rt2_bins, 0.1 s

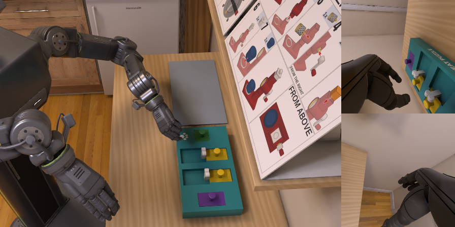R 544 -165 414, 0 0 -100, 100 0 0, 81, tips 13 -10 103, 18 89 104, 3 90 105, -11 90 102, -24 88 86. L 528 239 166, 61 36 -70, -53 84 -3, 15, tips 13 -20 104, 13 -58 106, 5 -36 62, -9 -34 55, -18 -33 50. Base. Camera 857 -400 1093, -32 57 -76, 87 49 0

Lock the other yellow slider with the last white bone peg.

1 128 128 128 128 128 128 0 128 128 128 128 128 128 128 128 128 128 128 128 128 128 128 128 128 128 128 128 128 209 128 128 128 128 128 128 128 128 128 128 128 128 128 128 128 128 128 128
